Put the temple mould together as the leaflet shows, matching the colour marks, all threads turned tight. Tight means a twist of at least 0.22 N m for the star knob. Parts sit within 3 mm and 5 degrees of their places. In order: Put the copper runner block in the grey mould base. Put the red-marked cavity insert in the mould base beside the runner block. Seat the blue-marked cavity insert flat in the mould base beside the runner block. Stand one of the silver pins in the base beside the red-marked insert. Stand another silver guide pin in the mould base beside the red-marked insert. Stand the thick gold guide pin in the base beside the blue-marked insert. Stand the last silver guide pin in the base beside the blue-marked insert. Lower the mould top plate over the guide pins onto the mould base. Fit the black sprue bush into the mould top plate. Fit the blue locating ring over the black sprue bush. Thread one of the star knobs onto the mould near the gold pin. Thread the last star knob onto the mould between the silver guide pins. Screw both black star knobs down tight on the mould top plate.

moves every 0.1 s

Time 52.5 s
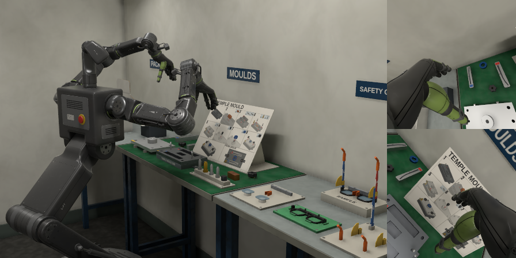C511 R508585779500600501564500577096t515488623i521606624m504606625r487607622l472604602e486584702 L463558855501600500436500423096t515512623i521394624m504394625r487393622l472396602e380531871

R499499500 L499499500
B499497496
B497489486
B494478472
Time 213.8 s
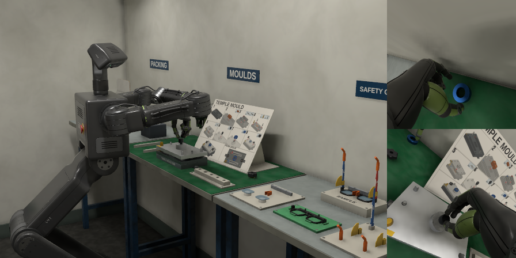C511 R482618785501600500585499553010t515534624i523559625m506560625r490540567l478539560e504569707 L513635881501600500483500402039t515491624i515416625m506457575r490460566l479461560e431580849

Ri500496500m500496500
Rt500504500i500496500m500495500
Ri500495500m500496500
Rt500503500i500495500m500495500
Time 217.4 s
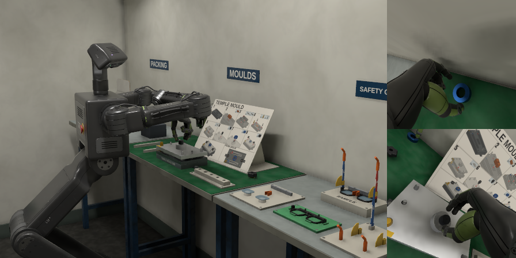C511 R482621785501600500585499553032t515524624i524570626m506571625r490540566l478539560e504571707 L513635881501600500483500402039t515491624i515416625m506457575r490460566l479461560e431580849

R500509499t500499500i500499500m500501500
R500506499t499498500m500499501r500500501l500500501
R500504499
hold
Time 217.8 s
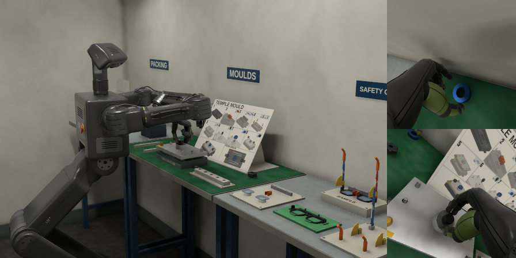C511 R483624786501600500585499553028t515525624i524568626m506569625r490541566l479539560e504572708 L513635881501600500483500402039t515491624i515416625m506457575r490460566l479461560e431580849

hold
Rt500509501i500494500m500495500
Rm500495500
Rt500505500i500494500m500495500
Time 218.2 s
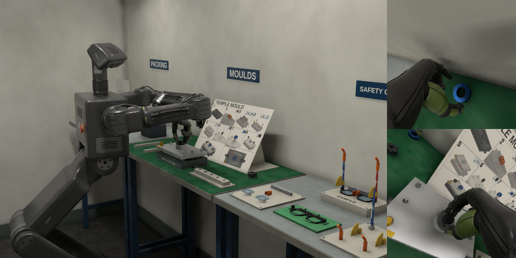C511 R482624786501600500584499553020t514528626i524563626m506564625r490541566l479539560e504572708 L513635881501600500483500402039t515491624i515416625m506457575r490460566l479461560e431580849

Rt501500499i500495500m500495500
R501502499t501510497i499496499m500497499r500500499l500500499
Rt502519494i499494497m500495497r500500497l500500497
Rt503526492i498492497m500493496l501500497
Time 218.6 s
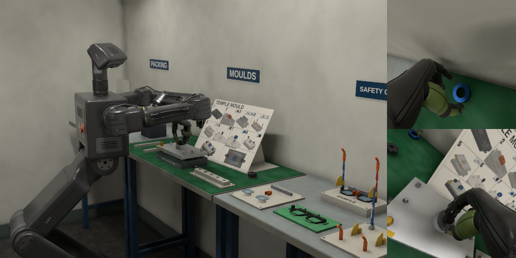C511 R482624786501600500584499554017t514530624i524562625m506561625r490541564l479539558e504573708 L513635881501600500483500402039t515491624i515416625m506457575r490460566l479461560e431580849

Rr500500497
Rt503522493i498491497r500500497l501501497
hold
Rr500500497
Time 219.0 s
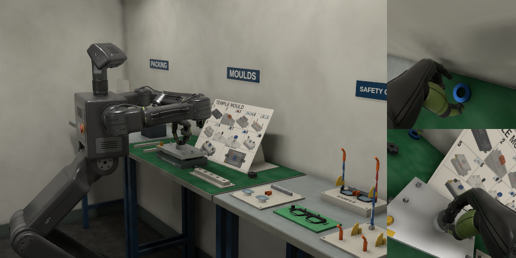C511 R482624786500600500584500554016t514530624i523562625m507561624r491540561l479540555e504573708 L513635881501600500483500402039t515491624i515416625m506457575r490460566l479461560e431580849

Rr500500497l500500498
hold
R501500499m499493497r499501497l500500498
R501498499
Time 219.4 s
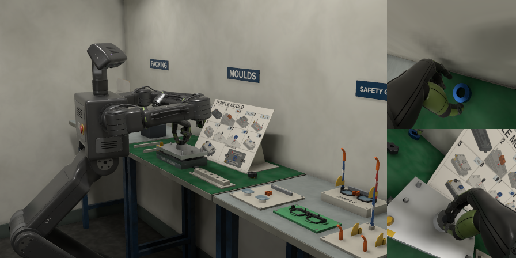C511 R482624786500600500584500554016t514531624i523562625m506561624r490541558l479540553e504573708 L513635881501600500483500402039t515491624i515416625m506457575r490460566l479461560e431580849

R501497499
Ri499490497r500501499l500501499
hold
hold
R500496499r500501499l500501499
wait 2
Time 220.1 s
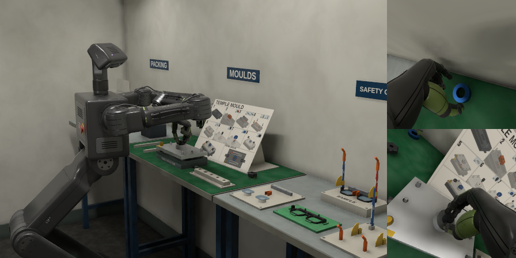C511 R482624786501600500585500553016t515531624i524562625m506561624r490542556l478542551e504572708 L513635881501600500483500402039t515491624i515416625m506457575r490460566l479461560e431580849

hold
hold
R499499499500500500500
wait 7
Rt501515496i498492497m500496498
Rt500504499i499498499m500499499
Rt500499500i500501500m500501500
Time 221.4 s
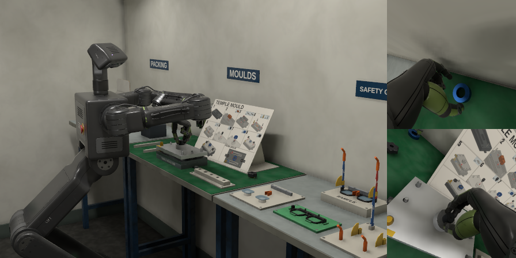C511 R482624786501600500585500553017t514530625i524563625m506562624r490543556l478542551e504572708 L513635881501600500483500402039t515491624i515416625m506457575r490460566l479461560e431580849

Rt500497500i500503500m500503500
Rt500495500i500505500m500505500r500500501
Rt501493500i500507500m500508501r500498503l500499501
Rt501495500i500505500m500505501r500498506l501498505
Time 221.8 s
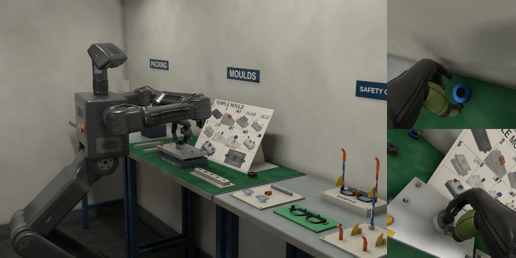C511 R482624786501600500585499553029t515524625i524569626m506568625r490541558l478541551e504572708 L513635881501600500483500402039t515491624i515416625m506457575r490460566l479461560e431580849

Rt501498500i500502500r500499504l500498504
R501497498r500500503l501498504 L499500498
R504487495501499500500r500500502l500499505 L499507497
R511479489501497500500t500499500i500501500m501502500 L500514497
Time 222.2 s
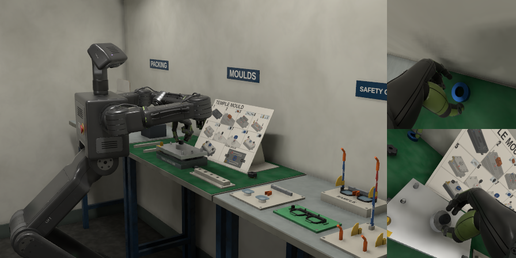C511 R483621785501600501584499555031t515524625i524570625m506570625r490541562l478539558e504571706 L513638880501600500483500402039t515491624i515416625m506457575r490460566l479461560e431581849

R526485477500495500500r500500502 L500516497501500501500
R540496466500493500500t500498500i500502500m500503500r500500502 L499514498t500493500i500507500
R547502459500492500500t500498500m500502500r500500502e505508435 L500507498t500488500i500512500
R548504458500491500500t500497500i499503500m500502500r500500502l501500500e499508435 Li500512500
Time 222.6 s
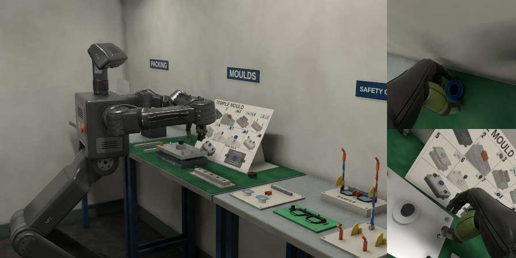C511 R499619772501600500579499562035t515522625i524572626m506572625r490541564l478539559e507572684 L513643880499600501483501402031t515485624i515422626m506457575r490460566l479461560e432584849

R547504459500491500500 Lt500500499i500501500
R547505459500491500500t500497500i500503500m500502500 Lt500496499i500505499m500500498r500500499l500499499
R548505459500491500500 Lt501490499i501511498m500500497r500500497l501500497
R548505459499491500500t500497500i500502500m500503500 Lt501486498i501513497m500500497l501499497
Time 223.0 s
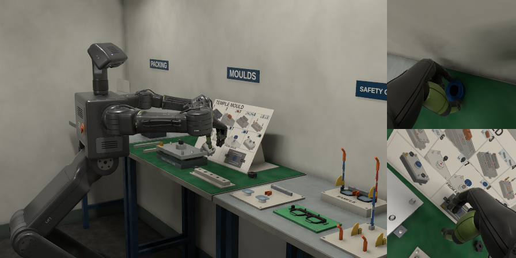C511 R523622753500600501568499573041t515519624i524575626m506575625r490541565l479539559e503577659 L513643880500600501483501402026t515483624i515426625m506456572r490460564l479461558e432584849

R548504459500491500500t500498500 Lt501485498i502514497m500500497r500500497
R547504459500491500500t500498500i500502500m500503500e487504473 Lt501485497i502515497m500500497r500500497l501499497
R547505459500491500500e490503481 Lm500500497
R546507460500490500500t500497500i500503500m500502500 Lm500500497r500500497l500500498
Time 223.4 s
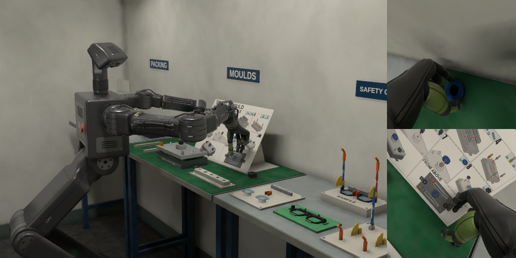C511 R543624737500600501559499580045t515517624i524577626m506578626r490541565l479539559e498580647 L513643880500600501483501402026t515482624i516426625m506456569r490460561l479460555e432584849

R544513463500490500500t500498500i500502500 Lt501485498m500500497r500500497l500500498
R538518468500491499500t500498500i500502500m500501500
R525522479500493499500m500501500 Lm500500497r500499497l500499498
R512521489500496499500
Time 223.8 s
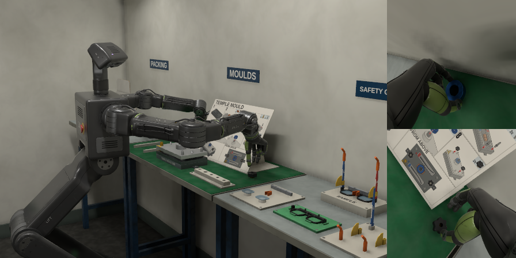C511 R560633723500600501548499588049t515515624i524579626m506579626r490541565l479539559e497584646 L513643880499600501483501402026t515482624i516426625m506456565r490459558l479459552e432584849

R504512496
R500503499 Lm500499498r499499499l500499499
hold
hold
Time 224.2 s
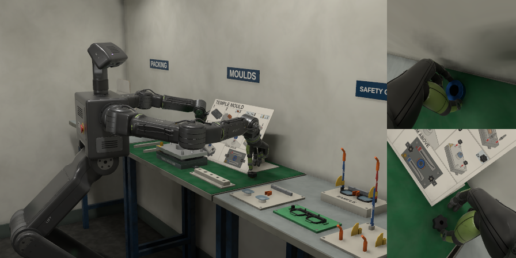C511 R561635722500600501548499588049t515515624i524579626m506579626r490541565l479539559e497586646 L513643880500600501483501402026t515482624i516426625m506455563r490458556l478458551e432584849

Lr500498499
hold
hold
R498498501
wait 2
L499497500
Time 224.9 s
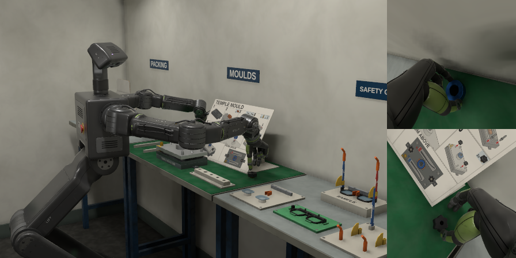C511 R561635723500600501548499588049t515515624i524579626m506579626r490541565l479539559e497586646 L513643880500600501483501402026t515482624i516426625m506455563r490457556l478458551e432584849

L499486500500501500500
L499471500500502500500
L498455500499504500500
L497445496499507500500
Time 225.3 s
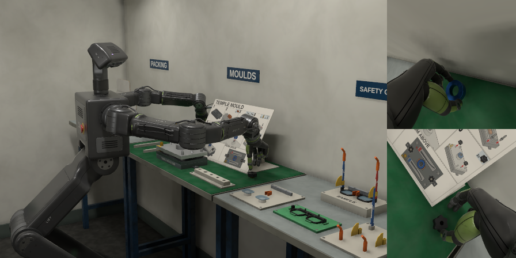C511 R561635723500600501548499588049t515515624i524579626m506579626r490541565l479539559e497586646 L513632880499600500479500402026t515482624i516426625m506455563r490457556l478458551e431579850

L493446482500509500500e487474506
Re502498502 L487455465500511500500e484476508
L482472451500510500500e482487509
R500497500500500500500 L480488442500509500500e486493507
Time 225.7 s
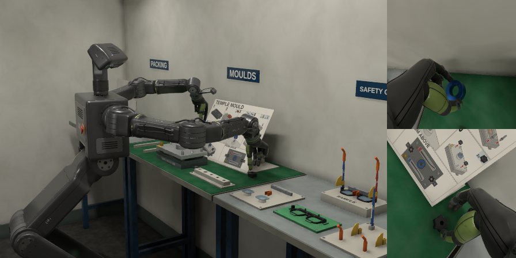C511 R561635723500600501548499588049t515515624i524579626m506579626r490541565l479539559e497585646 L509613866500600501465501406026t515482624i516426625m506455563r490457556l478458551e423570854

L479498439499509500500e492496504
L479500438499508501500e497497501
L479499437499508501500e504496497
L480499437499508500500
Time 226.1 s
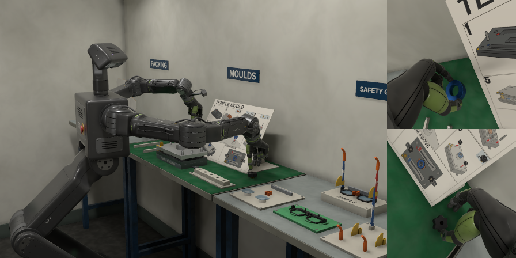C511 R561635723500600500548500588049t515515624i524579626m506579626r490541565l479539559e498585646 L500612839500600501453501412026t515482624i516426625m506455563r490457556l478458551e421568854

L479500437499508500500
L479501438499508501500
L480500438499509501500e521490484
L480500438499508500500e522479479
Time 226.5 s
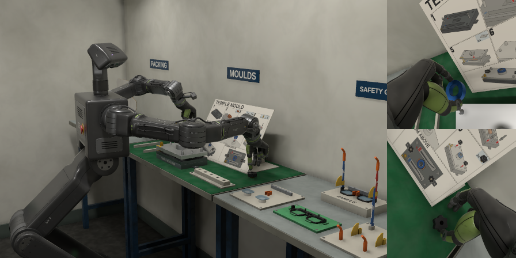C511 R561635723500600500548500588049t515515624i524579626m506579626r490541565l479539559e498585646 L492612811500600500442501419026t515482624i516426625m506455563r490457556l478458551e428565850

L479500439499508500500e523471472
R498499500 L480500443499508501500e522471470
L485503457499506501500e517478474
L490506473499504500500e513491481
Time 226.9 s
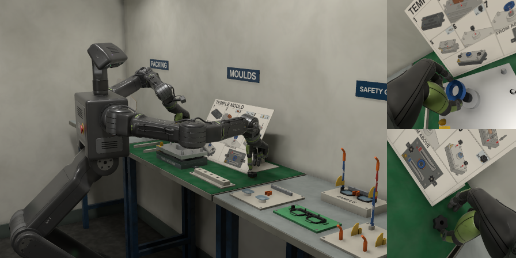C511 R561635722500600501548499588049t515515624i524579626m506579626r490541565l479539559e498585646 L485613787500600500433500426026t515482624i516426625m506455563r490457556l478458551e437553838

L494504488e506498493
hold
hold
hold
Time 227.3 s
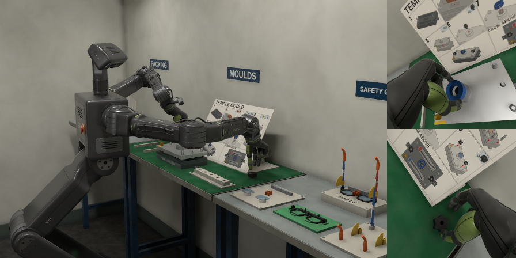C511 R561635723500600500548500588049t515515624i524579626m506579626r490541565l479539559e498585646 L483614784500600499432500427026t515482624i516426625m506455563r490457556l478458551e438553836

L499500500
L500501500
L500503500501500501500
L500504500
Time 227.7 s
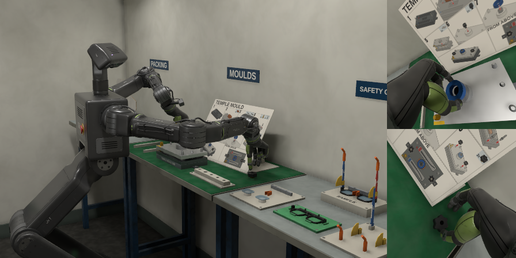C511 R561635722500600501548499588049t515515624i524579626m506579626r490541565l479539559e498585646 L484615784499600500432500427026t515482624i516426625m506455563r490457556l478458551e439553836

L500504501
L499503502
L498503503
L498502503
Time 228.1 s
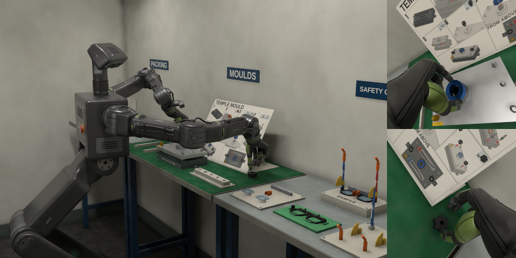C511 R561635722500600501548500588049t515515624i524579626m506579626r490541565l479539559e498585646 L484617785499600500432500427026t515482624i516426625m506455563r490457556l478458551e439554836

L499501502
L499501502
L499502502
L498502501
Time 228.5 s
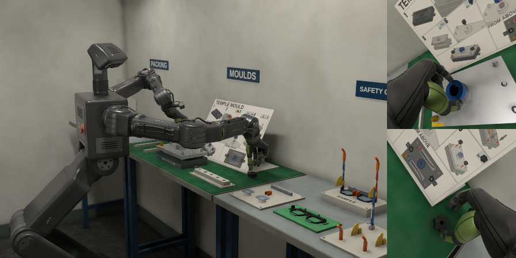C511 R561635722500600501548499588049t515515624i524579626m506579626r490541565l479539559e498585646 L484618785499600500432500427026t515482624i516426625m506455563r490457556l478458551e439555836

L498503500
L499504500
L499504500
L499504500
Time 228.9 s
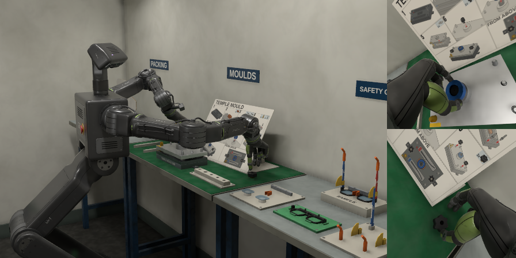C511 R561635722500600501548500588049t515515624i524579626m506579626r490541565l479539559e498585646 L484620785499600500432500427026t515482624i516426625m506455563r490457556l478458551e440556836

L498504500
L499505500
L499504500
hold
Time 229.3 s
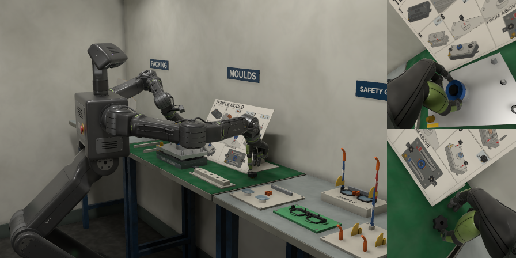C511 R561635722500600501548499588049t515515624i524579626m506579626r490541565l479539559e498585646 L484622785499600500432500427026t515482624i516426625m506455563r490457556l478458551e440558836

hold
L499501500t501492499i500507499
Lt500501500i500501500
Lt500502500i500498500
Lt500504500i500496500
Lt500507500i500493500m500501503r500501502l500501501
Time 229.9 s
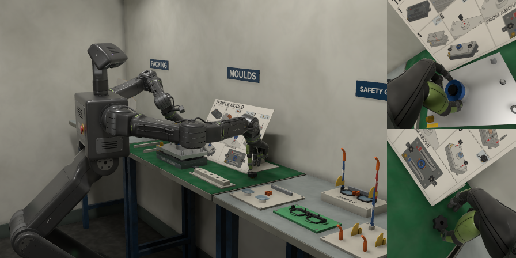C511 R561635722500600501548500588049t515515624i524579626m506579626r490541565l479539559e498585646 L484623785499600500432500427031t515485624i515422625m506455563r490457556l478458551e441558836

Lm500500506r500500504l500500503
Lt500503500i500497500m500500506r500501504l500501503
Lm500500506r500503504l501502506
L498493501m500501505r500503504
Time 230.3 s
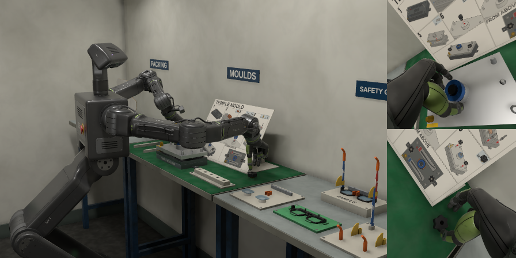C511 R561635722500600501548500588049t515515624i524579626m506579626r490541565l479539559e498585646 L484623785499600500432500427037t515489624i515418625m506456570r490459561l478460556e441558836

L499484503m500501504r500501504l500500503
L499478511m500500503r500499503l500500502
L498478524r500500502
L498486529r500500502
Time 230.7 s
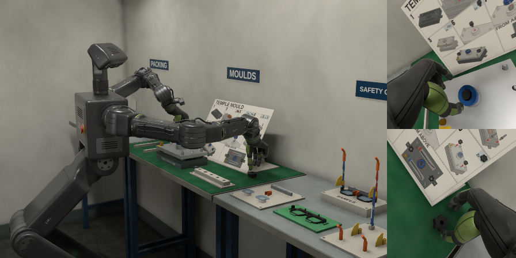C511 R561635722500600501548499588049t515515624i524579626m506579626r490541565l479539559e498585646 L484614792500600500432500426037t515489624i515418625m506456574r490460565l478461559e435555840

L498498525l501500501e482501516
L499504516e489502510
L499503506e496501504
L499500501
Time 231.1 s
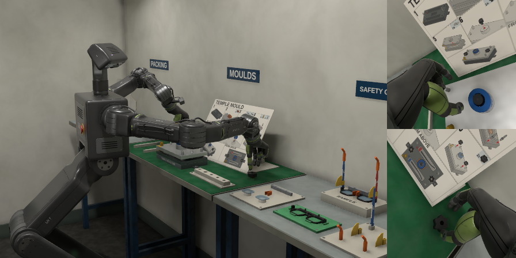C511 R561635723500600501548499588049t515515624i524579626m506579626r490541565l479539559e498585646 L484615797499600500432500427037t515489624i515418625m506456574r490460566l479461560e430555845

hold
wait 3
L498500501
hold
hold
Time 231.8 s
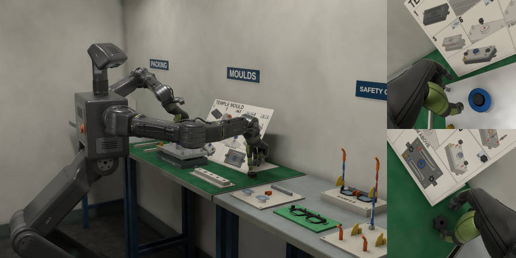C511 R561635722500600501548500588049t515515624i524579626m506579626r490541565l479539559e498585646 L483615798499600500432500427037t515489624i515418625m506456574r490460566l479461560e429555845

L499499501
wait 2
Lt500502500i501496501m500500504
Lt500509501i503488501m499496522
Lt500517500i505481500m498474543
Lt500520498i506482498m499448545
